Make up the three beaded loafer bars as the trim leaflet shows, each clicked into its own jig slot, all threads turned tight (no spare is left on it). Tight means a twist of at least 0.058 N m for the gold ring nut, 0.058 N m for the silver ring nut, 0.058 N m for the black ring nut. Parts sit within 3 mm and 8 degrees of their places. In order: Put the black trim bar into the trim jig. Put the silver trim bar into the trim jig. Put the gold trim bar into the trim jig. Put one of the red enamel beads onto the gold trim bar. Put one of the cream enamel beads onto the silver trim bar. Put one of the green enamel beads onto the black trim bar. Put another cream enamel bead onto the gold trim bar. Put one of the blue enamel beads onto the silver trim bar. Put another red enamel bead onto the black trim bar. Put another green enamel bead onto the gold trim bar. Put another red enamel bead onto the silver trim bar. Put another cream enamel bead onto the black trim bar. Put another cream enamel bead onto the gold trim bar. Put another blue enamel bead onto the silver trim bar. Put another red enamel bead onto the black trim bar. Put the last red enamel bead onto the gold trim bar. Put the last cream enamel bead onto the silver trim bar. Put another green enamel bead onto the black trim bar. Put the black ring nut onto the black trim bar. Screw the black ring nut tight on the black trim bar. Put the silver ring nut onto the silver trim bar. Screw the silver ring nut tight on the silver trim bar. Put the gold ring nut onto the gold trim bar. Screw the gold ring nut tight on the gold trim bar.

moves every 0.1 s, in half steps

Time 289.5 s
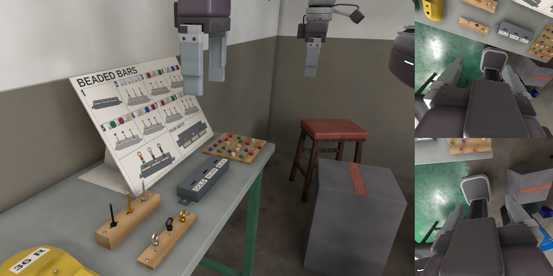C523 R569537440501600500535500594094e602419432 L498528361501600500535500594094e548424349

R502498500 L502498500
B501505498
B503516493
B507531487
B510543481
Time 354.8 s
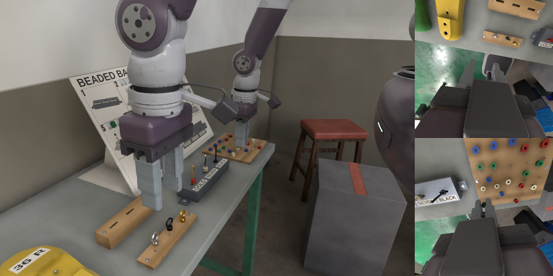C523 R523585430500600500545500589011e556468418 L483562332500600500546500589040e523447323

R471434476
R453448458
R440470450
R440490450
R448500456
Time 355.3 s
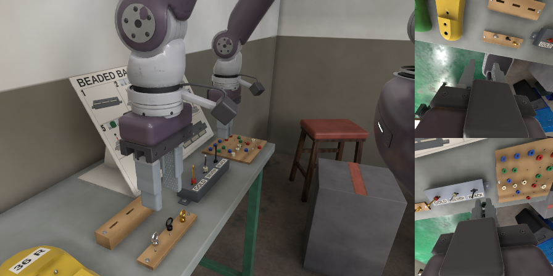C523 R509575419501600500545499589011e553464409 L483562332500600500546500589040e523447323

R462506468
R477506482
R494506494
R502504499
hold
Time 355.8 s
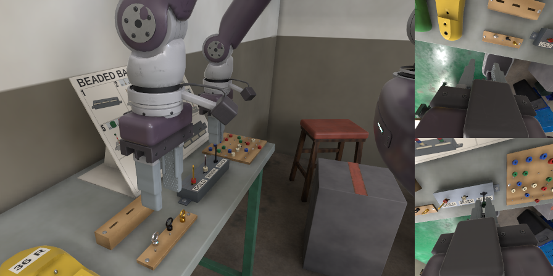C523 R505577415500600500545500589011e550467406 L483562332500600500546500589040e523447323

hold
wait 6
R502504499
R502508499
R500508500
R500506500
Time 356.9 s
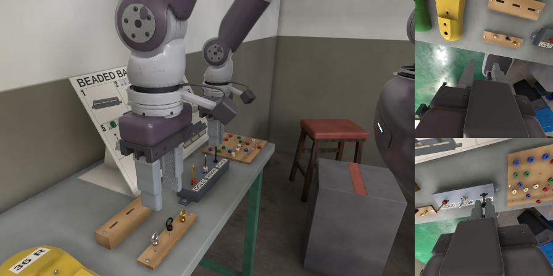C523 R505579415500600500545500589011e550468407 L483562332500600500546500589040e523447322

R502506499
R504506499
R503506501
R503504501
R502504499
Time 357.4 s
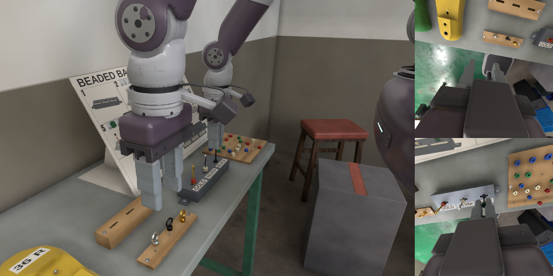C523 R505581415500600500545500589011e549470407 L483562332500600500546500589040e523447322

R502504499
hold
hold
hold
R504506499
R502514499
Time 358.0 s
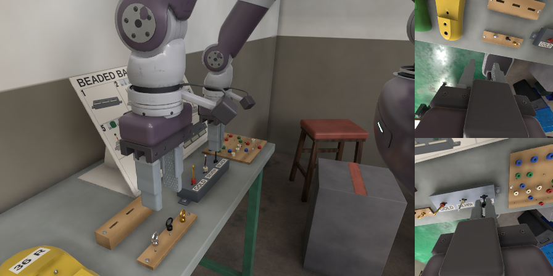C523 R505583415500600500545500589011e549471407 L483562332500600500546500589040e523447322

R503522501
R503528501
R502530499
R502528499
R502518499
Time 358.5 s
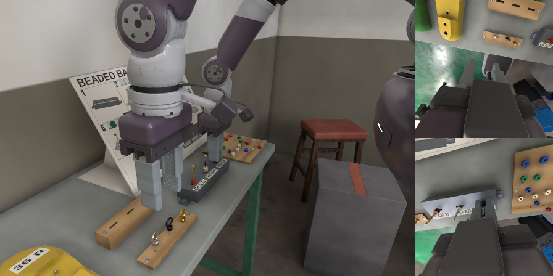C523 R505591415500600500545500589011e546477407 L483562332500600500546500589040e523447322

R502508499
hold
hold
R500498500
hold
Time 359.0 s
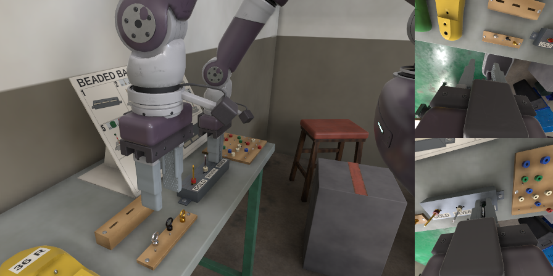C523 R505591415500600500545500589011e546477407 L483562332500600500546500589040e523447323

hold
hold
R502498499500500500510
R502498499500500500507
hold
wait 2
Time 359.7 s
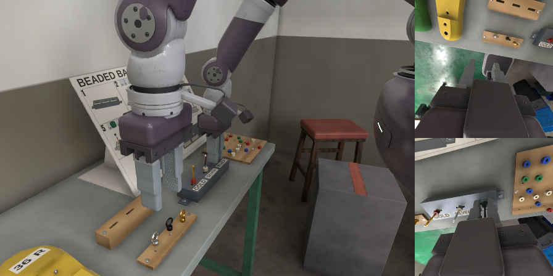C523 R505591415500600500545500589018e546477407 L483562332500600500546500589040e523447322

R503486501
R503470501
R503452501
R504440501
R515452514500508500500
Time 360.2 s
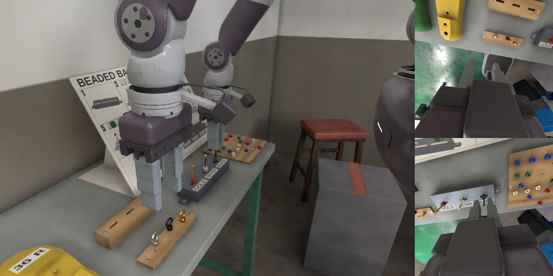C523 R505580415500600500546500589018e549470407 L483562332500600500546500589040e523447322

R527476533500516500500
R540496552500522500500
R550510566500526500500
R552530565499530498500
R542546554500532500500
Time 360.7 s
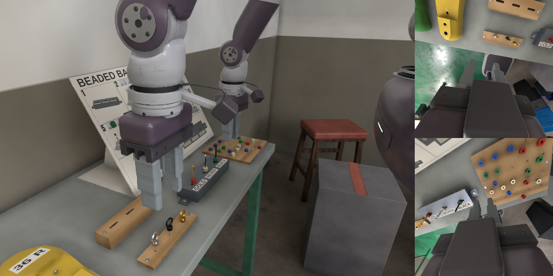C523 R516583430500600500566500575018e554467416 L483562332500600500546500589040e523447322

R527550533500530500500
R515546514500526500500
R505528503502520499500
R500514500502512499500
hold
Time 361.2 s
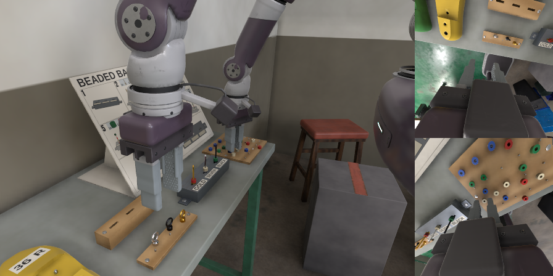C523 R519592434501600500579500562018e552474420 L483562332500600500546500589040e523447322

R502500499501502502500
hold
R502498499500500500500
hold
hold
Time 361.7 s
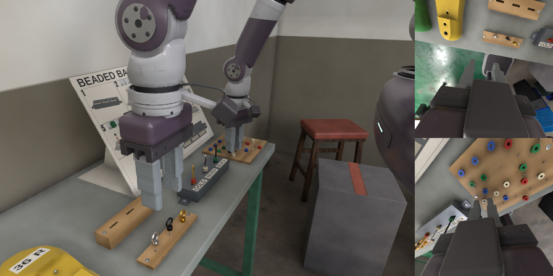C523 R519592434500600500579500561018e552474420 L483562332500600500546500589040e523447322

R503512501
R504524501
R503520501
R501510502
hold
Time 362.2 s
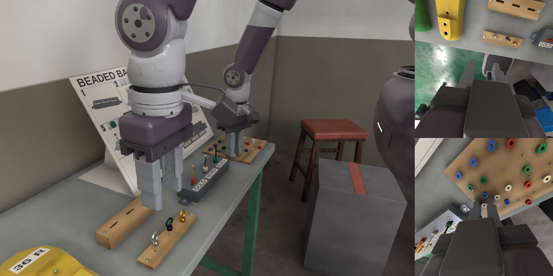C523 R519596434500600500579500561018e551478420 L483562332500600500546500589040e523447322

hold
hold
R504498499500500500482
hold
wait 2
R502492499
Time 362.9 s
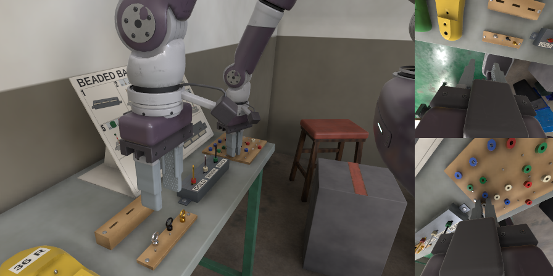C523 R519596434500600500579500561010e551478420 L483562332500600500546500589040e523447322

R502480499
R502466499500498500500
R501456497500494500500
R500446494500492500500
R494432489500490500500
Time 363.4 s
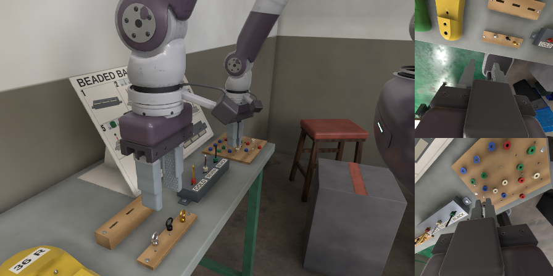C523 R519586433500600500577500564010e554470419 L483562332500600500546500589040e523447322

R486430475500488500500
R473440454499486498500
R463462436499484498500
R455482426498482501500
R452496421498482501500
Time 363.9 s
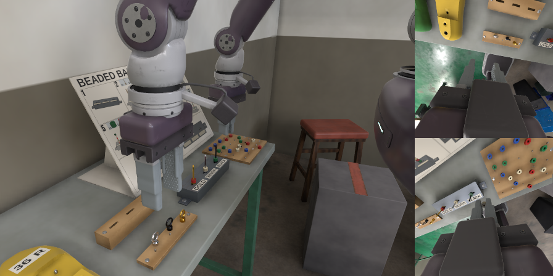C523 R511574420500600500567500574010e554463409 L483562332500600500546500589040e523447323

R451500419498482501500
R454500420499484503500
R453500418499484503500
R454502422498484501500
R459506429500484500500
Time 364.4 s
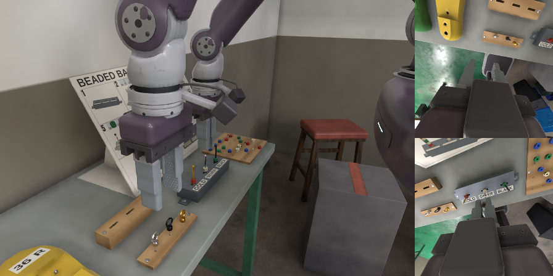C523 R497574398501600500554499584010e547468396 L483562332500600500546500589040e523447323

R467508441499486503500
R476508457499488503500
R486508477499492503500
R495506491498494501500
R502504499500496500500
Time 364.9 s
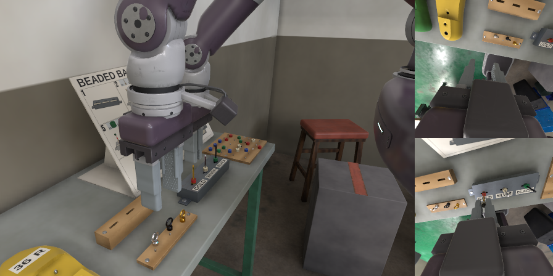C523 R491577388500600500546500589010e544474391 L483562332500600500546500589040e523447323

hold
hold
hold
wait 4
R503504503
R503508503
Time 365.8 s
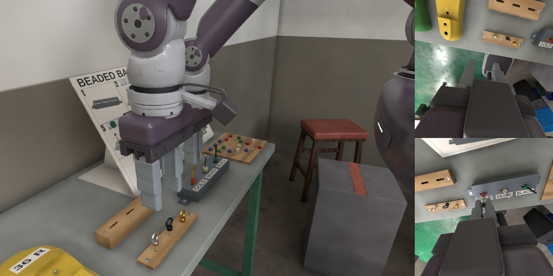C523 R491578389500600500545500589010e544474391 L483562332500600500546500589040e523447322

R503510501
R503508501
R503506501
R503506501
R503508501
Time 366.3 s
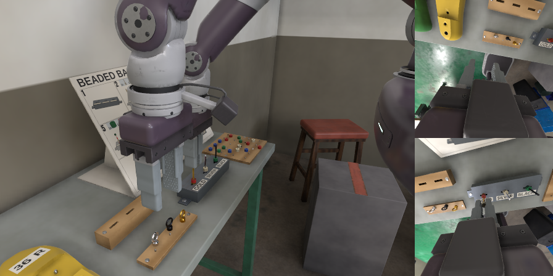C523 R491580389500600500545500589010e543476391 L483562332500600500546500589040e523447322

R503506501
R503504501
R503508501
hold
hold
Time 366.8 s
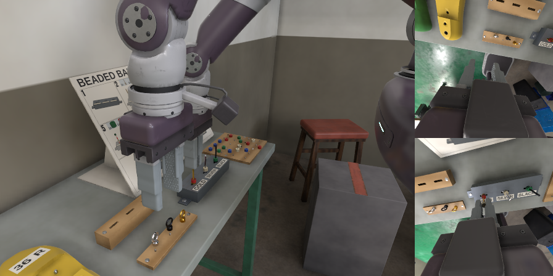C523 R491580389500600500545500589010e543476391 L484562332500600500546500589040e523447323

R503500501
R503490501
R504488501
hold
R503500501
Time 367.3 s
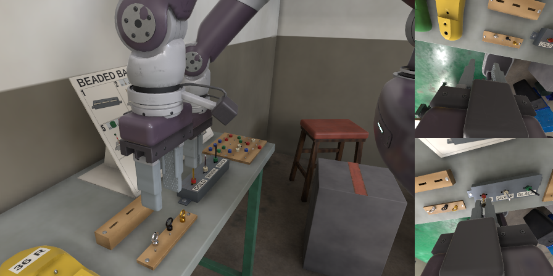C523 R491580389500600500545500589010e543476391 L483562332500600500546500589040e523447322

R503504501
R503506501
R503506501
R503506501
hold
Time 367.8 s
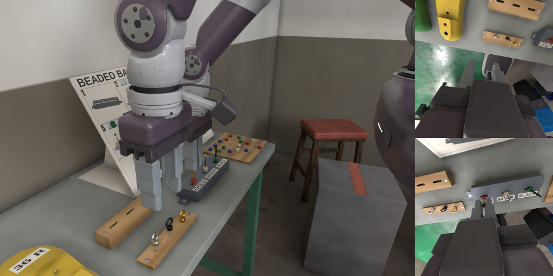C523 R491581389500600500545500589010e543477391 L483562332500600500546500589040e523447323

hold
R503506501
R503516501
R503528501
R503532501
